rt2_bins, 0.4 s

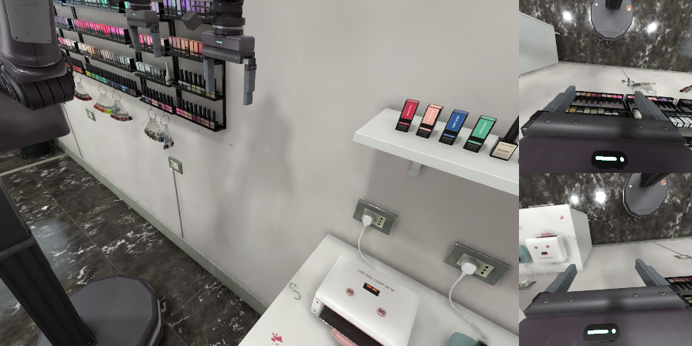R 347 -519 533, 0 0 -100, 0 100 0, 110. L 443 -40 550, 0 0 -100, 0 100 0, 110. Camera -88 -946 709, 68 50 -54, 62 -78 6

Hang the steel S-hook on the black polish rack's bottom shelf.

0 128 129 101 128 128 128 0 128 129 100 128 128 128 0
